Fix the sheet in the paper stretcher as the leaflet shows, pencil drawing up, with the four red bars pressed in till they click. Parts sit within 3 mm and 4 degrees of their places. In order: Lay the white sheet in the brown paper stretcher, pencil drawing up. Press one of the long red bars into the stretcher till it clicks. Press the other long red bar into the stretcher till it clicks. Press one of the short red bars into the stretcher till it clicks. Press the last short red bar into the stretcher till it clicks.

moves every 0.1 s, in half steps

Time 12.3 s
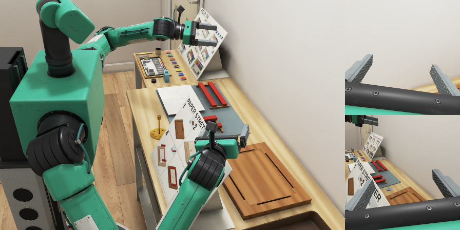C534 R544657465535507593590469468110e477728383 L548639593599508492490515402110e426669651

R498498499 L496498498
R496494498 L496494498
R496482498e500484500 L496482498e500482500
R497466496e499466502 L496464498e500468500
R499450497e502454501 L496450498e502452501
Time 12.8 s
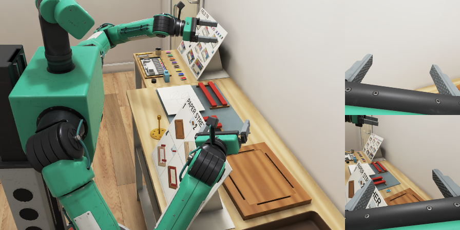C534 R544652465535507593590469468110e477724383 L548634593599508492490515402110e426666651

R498444499e509450500 L496442498e501442503
R498448499e507452499 L498446499e501446503
R496452498e503456499 L498452499e502452501
R496458498e499458502 L496460498e500460500
R497456496e499458502 L496454500e500458500
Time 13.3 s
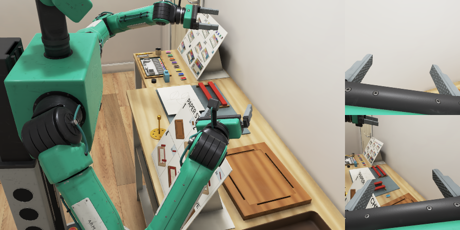C534 R544640465535507593590469468110e478712383 L549622593599508492490515402110e426653651

R499456497e499458502 L496456500e500458500
R498458499e497458501 L496458498e501460498
R498468499e490464501 L496468498e501472498
R496482498e492480502 L496480498
hold
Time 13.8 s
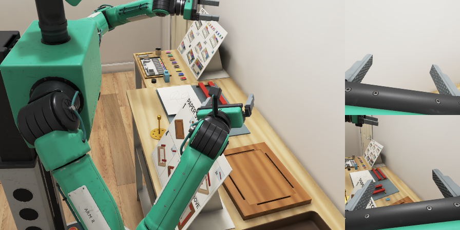C534 R544632465535507593590469468110e477703383 L548614593599508492490515402110e426644651

hold
hold
hold
hold
B499501496
B497505486
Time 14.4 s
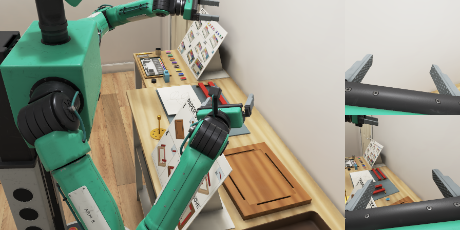C534 R544632465536507593590469468110e477703383 L549614592599508491490515402110e426644651

B494509474
B492513462
B490516451
B488520442
B486522434
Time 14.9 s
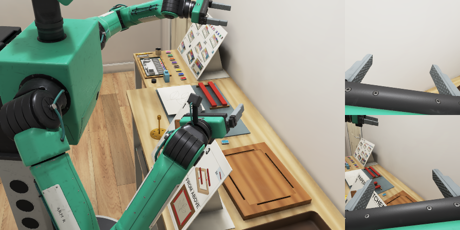C534 R535632452549507587584469455110e456703381 L558614577597508477476515404110e445644653

B484524427
B484526421
B483528419
B483528418
B483528419
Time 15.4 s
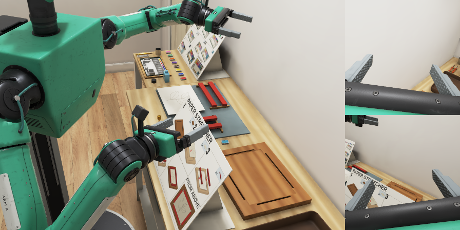C534 R511632432571507570568469434110e416703386 L568614546587508451450515415110e481644650

B484527421
B485525426
B486522433
B488520441
B490517450
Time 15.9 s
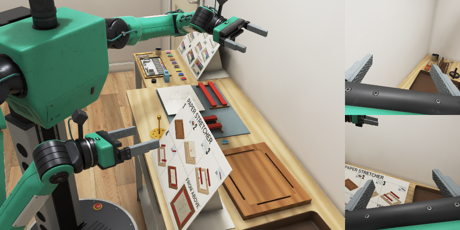C534 R486632421586507550549469419110e382703400 L570614517572508431430515430110e512644639

B492513461
B494508473
B496505485
hold
hold
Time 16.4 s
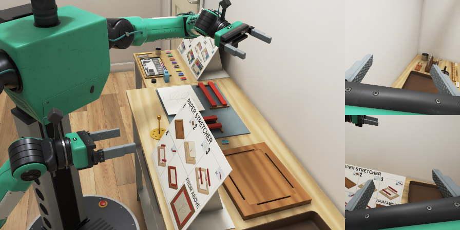C534 R477632418591507542542469415110e372703407 L569614506565508425424515436110e522644633

hold
hold
hold
L491504513491504498500e485552498
L489512526482506495500e465602500
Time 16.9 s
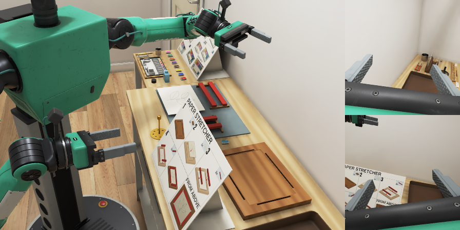C534 R477632418590507542542469415110e372703407 L569614507564506424424515437110e521648633

L485522544475508492500e436636501
L482526555469510492500
L476534569465510495500
L470540579464510498500
L465542583465510501500
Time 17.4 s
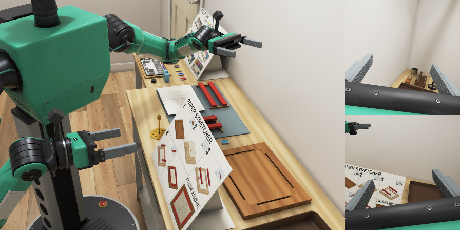C534 R477632418590507542542469415110e372703406 L564623522558482420419500441110e496679638

L464542581471510506500
L466542578474508509500
L467540574479508512500
L466540572481508514500e407426559
L461542575484508517500e403428546
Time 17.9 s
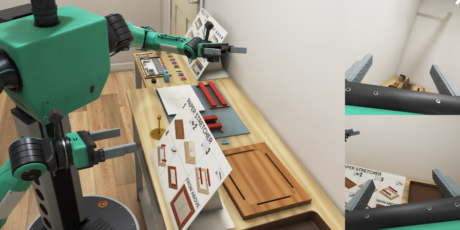C534 R477632418590507542542469415110e372703407 L556634543555470422416480449110e466667656

L459548582483508521500e395438533
L458550587486508525500e389456519
L458550587487508527500e381496498
L456550587489506528500e377526476
L456552587492506529500e380532465
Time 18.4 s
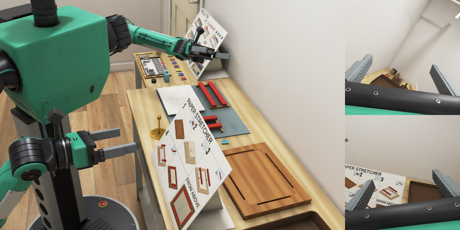C534 R477632418590507542542469415110e372703406 L546647566556473422420457457110e436661659

L454554588494508531500e389528460
L452554588495508533500e401520459
L453554590497508532500e414516460
L452554588497508534500e427512462
L452554588500508535500e440510465
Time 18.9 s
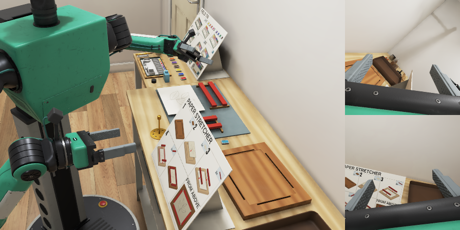C534 R477632418590507542542469415110e372703406 L534661589557486419434434464110e410666648

L452552588500508535500e452508470
L450552589500508535500e464502477
L450554589501508535500e474502482
L450552589502510537500e484504488
L450550589502510537500e493512490
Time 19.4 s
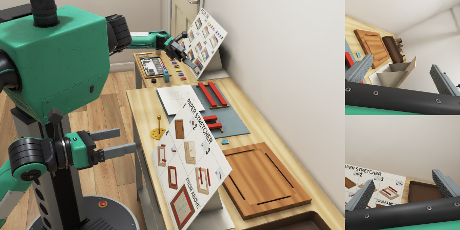C534 R477632418590507542542469415110e372703406 L521675613553506415456417467110e401667642

L450550587504510538500e502518493
L450550587506510538500e511524495
L449550585506510536500e520526497
L449550585506510536500e527528499
L450548582506510538500e535528505
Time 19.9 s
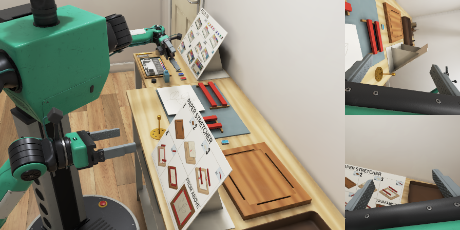C534 R477632418590507542542469415110e372703407 L507689635541526412483408465110e403673640

L452548580506510538500e533504520
L455552575505510534500e528476532
L457558568507510531500e527466536
L468564550506508523500
L482568532504506513500
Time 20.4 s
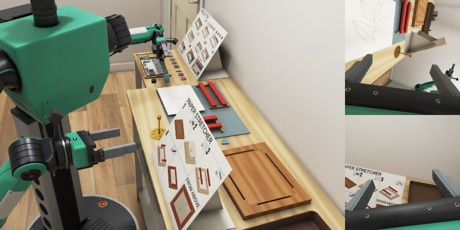C534 R477632418590507542542469415110e372703406 L496704654524541412508409460110e409670646

L494562514502504506500
L499552504
L500530500
L500512500
hold
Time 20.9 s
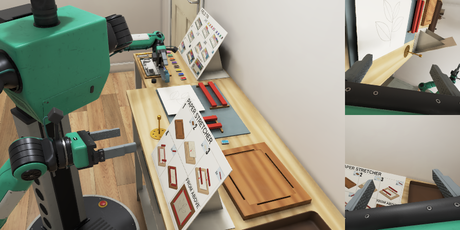C534 R477632418590507542542469415110e372703406 L495715656521542412510409459110e413673646

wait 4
L498496499
hold
hold
L500498500
hold
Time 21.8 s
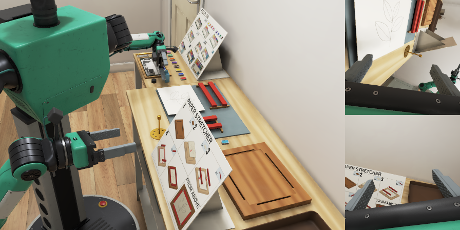C534 R477632418590507542542469415110e372703406 L495714656521542412510409459110e413672646

L504500493
L516506475
L528512453
L542518434
L547520429
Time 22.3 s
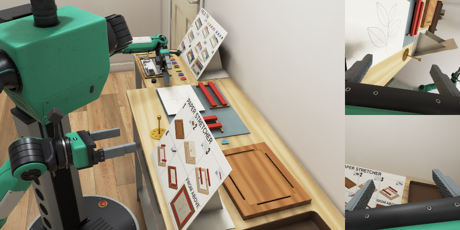C534 R477632418590507542542469415110e372703406 L501717647521542412510409459110e413676645

L544522436e512534482
L532524452
L516526475
L499522488
L481512485
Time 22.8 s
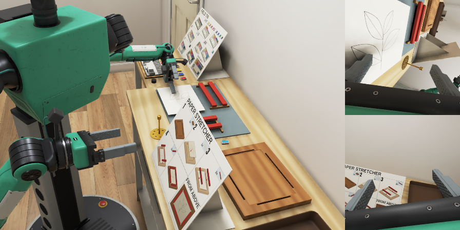C534 R477632418590507542542469415110e372703406 L507723636521542412510409459110e416682641

L468502476
L460500470
L458500470
L461500473
L468496484
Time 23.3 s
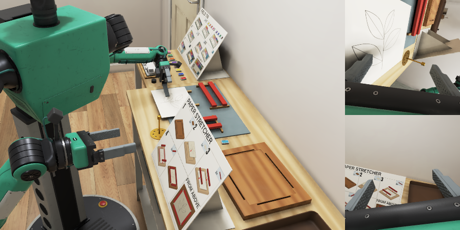C534 R477632418590507542542469415110e372703406 L499724630522542412510409459110e406681637

L473482508
L469474531
L452484553
L440498560e484482502
L438504561e486484502
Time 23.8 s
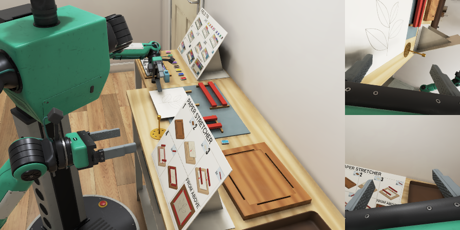C534 R477632418590507542542469415110e372703406 L490721636521542412510409459110e401676637

L446502552e490486503
L459502539
L473502524
L489500511
hold
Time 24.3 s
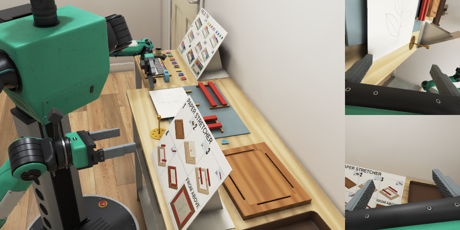C534 R477632418590507542542469415110e372703406 L480721647522542412510409459110e400674638

hold
hold
L500516506501498502500
L499530511
L500532506
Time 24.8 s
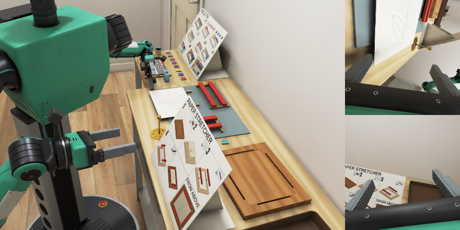C534 R477632418590507542542469415110e372703406 L480725649522542412511409459110e401675638

L503524495
L503512482
L505502474
L505498474
L504498478
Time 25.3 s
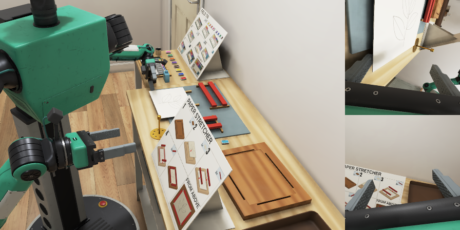C534 R477632418590507542542469415110e372703406 L481727643522543412511410459110e401677636

L503500489
L501500496
hold
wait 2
L498492501500500500460
L499486498500500500460
